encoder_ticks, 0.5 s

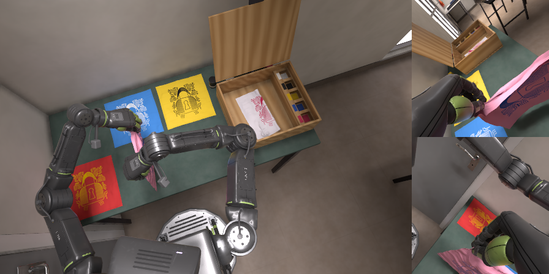R joints 83 26 -61 115 96 -80 -3, 345 23 279, 2 -1 -100, -4 100 -1, 0, tips 16 41 124, 22 49 125, 6 49 126, -12 47 122, -28 49 109. L joints 82 19 -60 69 98 -85 -41, 538 23 250, -1 0 -100, 1 100 0, 0, tips 15 -58 121, 22 -66 126, 3 -62 124, -13 -59 121, -27 -60 109. Torso joints 413. Base. Camera 100 -162 1194, 32 -8 -95, -33 -94 -3
2993,2340,1356,3358,3144,1141,2011,0,16,41,124,22,49,125,6,49,126,-12,47,122,-28,49,109,2981,2264,1370,2838,3160,1076,1578,0,15,-58,121,22,-66,126,3,-62,124,-13,-59,121,-27,-60,109,413,0,0,2048

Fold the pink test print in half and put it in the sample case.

3033,2351,1396,3339,3203,1102,2007,0,20,75,106,19,29,115,6,36,120,-12,47,122,-28,49,109,3033,2228,1366,2795,3177,1057,1594,0,19,-82,107,20,-45,119,5,-55,122,-13,-59,121,-27,-61,109,414,0,0,2048
